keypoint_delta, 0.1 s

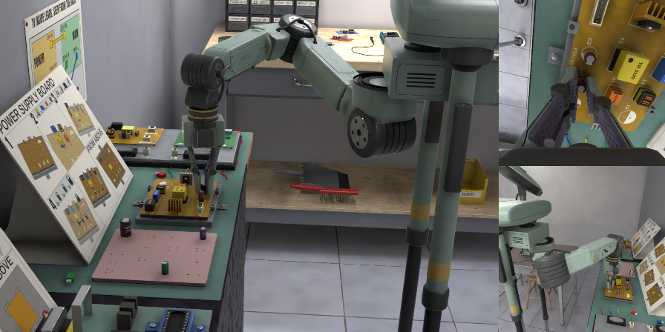R -87 622 1456, 0 100 0, -98 0 -19, 10. Base. Camera 669, 1 37 93, 100 -2 0

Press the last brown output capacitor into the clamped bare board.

R500500500490500498510500502
